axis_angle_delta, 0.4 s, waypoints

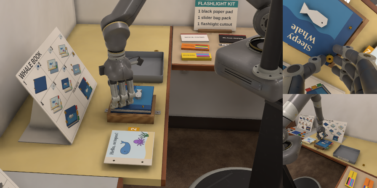R 347 440 80, 0 0 -100, -98 19 0, 16, tips 0 -21 176, 30 15 177, 0 18 178, -30 16 177. Base. Camera -636 1039 804, 69 -50 -52, -59 -81 -1

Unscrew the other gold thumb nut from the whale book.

position: 0.0 0.0 0.0; rotation: -0.53 0.13 -0.84 0.3; gripper: 2.0; thumb: 0.0 -0.3 0.0; index: 0.0 0.3 0.0; middle: 0.0 0.3 0.0; ring: 0.0 0.3 0.0
base: 0.0 0.0 0.0
